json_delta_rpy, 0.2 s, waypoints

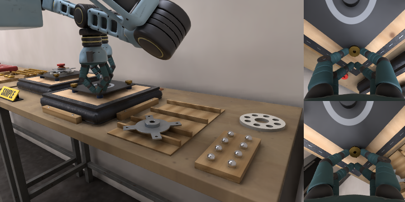R 262 -107 88, 1 0 -100, 61 -79 0, 21, tips 18 -17 131, 19 20 132, -19 7 128, -19 -7 128. L 438 58 87, 0 0 -100, -65 76 0, 21, tips 19 18 131, 19 -19 131, -19 -7 127, -19 7 127. Base. Camera -182 -669 255, 76 58 -30, 60 -80 -3

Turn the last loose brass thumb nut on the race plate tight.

{"right": {"position": {"x": 8.6, "y": -4.5, "z": -0.6}, "rotation": {"roll": 0.1, "pitch": 0.1, "yaw": 28.1}, "grip": 0.27, "thumb": {"thumb_x": 0.0, "thumb_y": -7.1, "thumb_z": 0.0}, "index": {"index_x": 0.0, "index_y": 5.5, "index_z": -0.5}, "middle": {"middle_x": 0.0, "middle_y": 9.0, "middle_z": 0.9}, "ring": {"ring_x": 0.0, "ring_y": -9.0, "ring_z": 0.9}}, "left": {"position": {"x": -6.5, "y": 5.7, "z": -0.7}, "rotation": {"roll": -0.2, "pitch": 0.1, "yaw": 30.2}, "grip": 0.27, "thumb": {"thumb_x": 0.0, "thumb_y": 5.5, "thumb_z": 0.0}, "index": {"index_x": 0.0, "index_y": -6.6, "index_z": 0.0}, "middle": {"middle_x": 0.0, "middle_y": -8.5, "middle_z": 1.5}, "ring": {"ring_x": 0.0, "ring_y": 8.5, "ring_z": 1.5}}, "base": {"forward": 0.0, "left": -0.5, "turn_left": 0.0}}
